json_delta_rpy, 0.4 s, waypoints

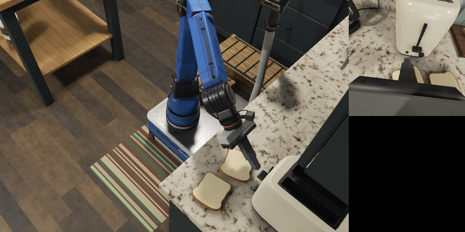R 593 553 56, 0 72 -69, 100 1 0, 0. Camera 1156 701 1042, -42 -40 -81, -71 70 2

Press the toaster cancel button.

{"arm": {"position": {"x": -4.1, "y": 19.6, "z": -17.6}, "rotation": {"roll": 0.1, "pitch": 0.0, "yaw": 0.0}}}
